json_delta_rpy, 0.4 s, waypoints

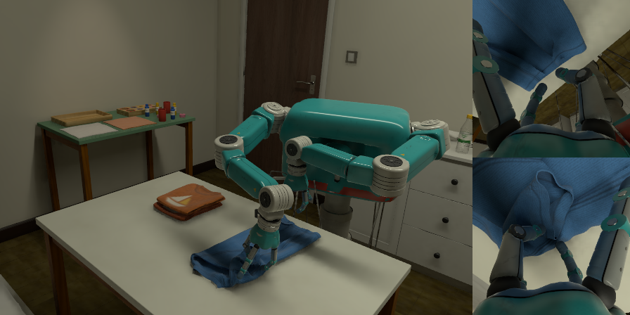R 542 -131 30, -1 -20 -98, 17 97 -20, 27, tips 0 -20 124, 96 0 108, 0 20 123, -92 0 112. L 259 -108 79, 0 1 -100, -39 -92 -1, 23, tips 0 18 123, 96 0 108, 0 -18 123, -90 0 114. Base. Camera 1397 164 655, -87 -37 -33, -41 91 3

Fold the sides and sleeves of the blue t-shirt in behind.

{"right": {"position": {"x": -0.7, "y": -1.8, "z": -1.1}, "rotation": {"roll": 0.7, "pitch": 0.5, "yaw": 0.1}, "grip": 0.11, "thumb": {"thumb_x": 0.0, "thumb_y": 8.5, "thumb_z": 0.1}, "index": {"index_x": 0.0, "index_y": 0.0, "index_z": 0.2}, "middle": {"middle_x": 0.0, "middle_y": -6.4, "middle_z": 0.1}, "ring": {"ring_x": -3.9, "ring_y": 0.0, "ring_z": -3.9}}, "left": {"position": {"x": -0.9, "y": 0.0, "z": 0.1}, "thumb": {"thumb_x": 0.0, "thumb_y": -0.3, "thumb_z": 0.0}, "index": {"index_x": 0.1, "index_y": 0.0, "index_z": -0.1}, "middle": {"middle_x": 0.0, "middle_y": 0.1, "middle_z": 0.0}, "ring": {"ring_x": -3.8, "ring_y": 0.0, "ring_z": -3.5}}, "base": {"forward": -0.4, "left": 0.0, "turn_left": 0.0}}
